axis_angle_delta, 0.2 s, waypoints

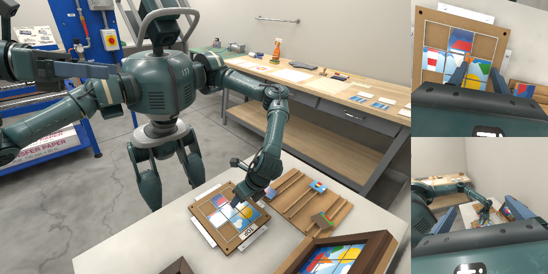R 358 -226 488, 31 94 -17, 94 -27 23, 110. L 476 69 32, -31 -8 -95, -9 99 -6, 54. Base. Camera 786 -275 603, -69 44 -57, 54 84 1

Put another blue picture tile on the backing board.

left position: 0.1 0.4 1.0; rotation: 0.00 0.00 1.00 0.5
base: 0.0 0.0 0.0
